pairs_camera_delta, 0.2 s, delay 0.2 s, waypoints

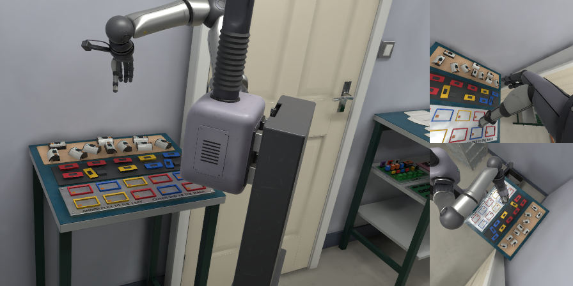R -274 -170 1351, -13 90 41, 2 -41 91, 81, tips 13 -10 103, 18 89 104, 3 90 105, -11 90 102. Base. Camera 1626, 13 -90 -41

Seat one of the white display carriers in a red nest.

position x=-2 y=+0 z=+4 rotation rx=-0.2 ry=+0.0 rz=-0.1 | base forward=+26 left=-25 turn_left=+0.0
